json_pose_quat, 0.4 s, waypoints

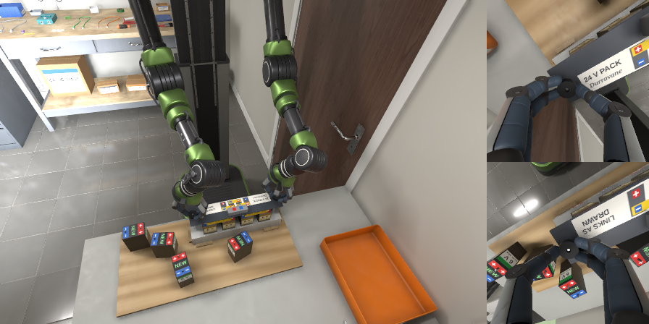R 602 -161 160, -1 2 -100, 39 92 1, 19, tips 0 -19 144, 12 18 146, -12 16 145. L 601 143 159, 0 1 -100, -61 -79 0, 19, tips 0 19 144, 12 -17 145, -12 -17 146. Base. Camera 1071 -144 901, -65 21 -73, 27 96 4
{"right": {"position": [0.602, -0.161, 0.160], "rotation": [0.004, -0.198, -0.980, -0.008], "gripper": 0.019, "thumb": [0.000, -0.019, 0.144], "index": [0.012, 0.018, 0.146], "middle": [-0.012, 0.016, 0.145]}, "left": {"position": [0.601, 0.143, 0.159], "rotation": [0.003, -0.947, 0.320, 0.002], "gripper": 0.019, "thumb": [0.000, 0.019, 0.144], "index": [0.012, -0.017, 0.145], "middle": [-0.012, -0.017, 0.146]}, "base": [0.000, 0.000, 0.000]}

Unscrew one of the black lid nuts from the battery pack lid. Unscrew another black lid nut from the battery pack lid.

{"right": {"position": [0.601, -0.160, 0.161], "rotation": [0.003, 0.248, -0.969, -0.002], "gripper": 0.004, "thumb": [0.000, -0.002, 0.137], "index": [0.012, 0.003, 0.140], "middle": [-0.012, 0.007, 0.142]}, "left": {"position": [0.601, 0.143, 0.160], "rotation": [0.004, -0.993, -0.119, 0.002], "gripper": 0.004, "thumb": [0.000, 0.006, 0.140], "index": [0.012, -0.009, 0.143], "middle": [-0.012, -0.008, 0.142]}}
